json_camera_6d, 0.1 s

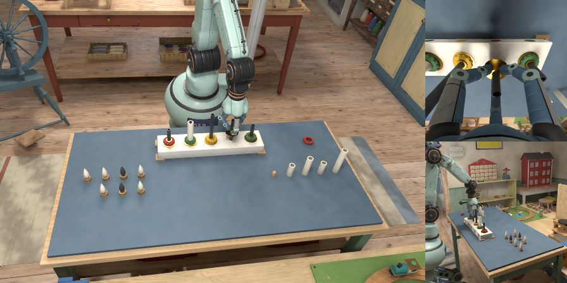R 73 -47 1226, -6 72 69, 93 29 -23, 16, tips 0 -16 146, 13 8 145, -14 7 145. Base. Camera 913, 6 -72 -69
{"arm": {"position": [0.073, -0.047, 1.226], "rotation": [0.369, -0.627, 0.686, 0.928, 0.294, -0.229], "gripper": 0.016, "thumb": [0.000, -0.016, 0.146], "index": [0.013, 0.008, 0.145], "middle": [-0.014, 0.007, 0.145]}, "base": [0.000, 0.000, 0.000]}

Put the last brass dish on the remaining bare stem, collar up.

{"arm": {"position": [0.071, -0.028, 1.245], "rotation": [0.369, -0.625, 0.688, 0.928, 0.293, -0.231], "gripper": 0.001, "thumb": [0.000, -0.007, 0.141], "index": [0.002, 0.002, 0.139], "middle": [-0.003, 0.000, 0.139]}, "base": [0.000, 0.000, 0.000]}
